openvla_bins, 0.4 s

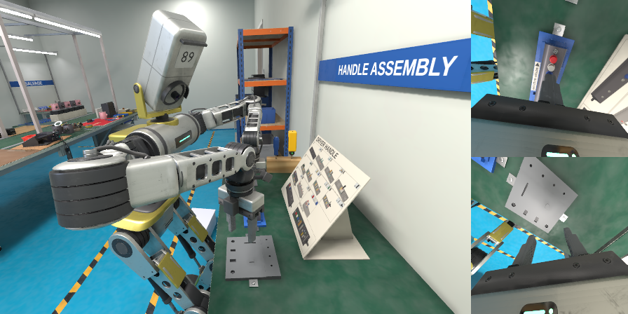R 16 194 575, 4 93 35, 75 21 -63, 56. L 67 126 914, 4 93 35, 100 -4 -1, 0. Base. Camera 524, -4 -94 -35

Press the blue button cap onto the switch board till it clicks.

128 128 128 128 128 128 130 133 68 135 128 128 128 93 128 128 128
